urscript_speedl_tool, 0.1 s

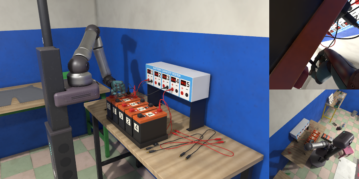R -121 457 1295, -16 7 -98, 99 -1 -16, 0, tips 21 36 106, 19 55 107, 6 45 62, -10 43 56, -22 42 51. Base. Camera 1502, -1 32 95, 100 2 0

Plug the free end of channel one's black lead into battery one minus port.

speedl(in_tool([0.000, 0.000, 0.000, 0.00, 0.00, 0.00]), a=5)
rq_move(254)
set_thumb([0.000, 0.000, 0.000])
set_index([0.000, 0.000, 0.000])
set_middle([0.000, 0.000, 0.000])
set_ring([0.000, 0.000, 0.000])
set_little([0.000, 0.000, 0.000])
set_base([0.000, 0.000, 0.00])
